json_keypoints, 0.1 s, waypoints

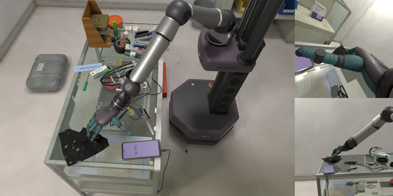R 601 554 783, 25 23 -94, 68 65 34, 94, tips 119 -3 46, 21 106 124, 4 107 125, -12 102 122, -29 103 103. Camera 385 966 1631, 3 -58 -81, -100 -6 0
{"arm": {"points": [571.4, 526.3, 896.2, 562.2, 517.1, 764.0, 639.6, 591.3, 802.6], "thumb": [119.3, -2.6, 46.3], "index": [21.0, 106.0, 124.1], "middle": [4.0, 106.6, 125.2], "ring": [-12.4, 101.8, 121.6], "little": [-29.0, 103.0, 102.8]}}

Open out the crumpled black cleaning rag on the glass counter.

{"arm": {"points": [624.2, 504.9, 904.0, 616.2, 495.2, 771.7, 680.6, 581.1, 810.9], "thumb": [119.3, -2.6, 46.4], "index": [21.1, 105.6, 124.3], "middle": [3.9, 106.3, 125.3], "ring": [-12.5, 101.6, 121.7], "little": [-28.2, 104.3, 102.2]}}
